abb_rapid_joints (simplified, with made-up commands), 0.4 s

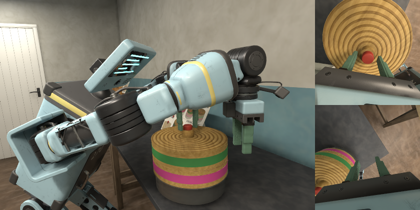R joints 144 26 -90 54 -80 109 20, 635 -251 1065, 0 0 -100, 18 -98 0, 45. L joints 147 5 -89 77 -67 99 19, 493 -28 1046, 0 0 -100, -82 -57 0, 58. Torso joints 324. Base. Camera 513 -743 1267, -18 97 -18, 98 17 -6
T_ROB_R: MoveAbsJ [143.8,25.8,-89.9,53.9,-79.6,108.6,19.7], v10, fine, tool0;
T_ROB_R: g_MoveTo 45.1;
T_ROB_L: MoveAbsJ [147.2,5.4,-89.0,77.0,-66.5,98.7,18.7], v10, fine, tool0;
T_ROB_L: g_MoveTo 57.8;
Set_torso [324.0];
Set_base [0.0,0.0,0.0];

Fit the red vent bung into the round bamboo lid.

T_ROB_R: MoveAbsJ [143.8,25.8,-89.9,54.0,-79.6,108.6,19.7], v10, fine, tool0;
T_ROB_L: MoveAbsJ [149.2,4.8,-87.6,74.1,-65.2,101.5,17.4], v80, fine, tool0;
T_ROB_L: g_MoveTo 61.8;
Set_base [0.0,-0.1,0.0];
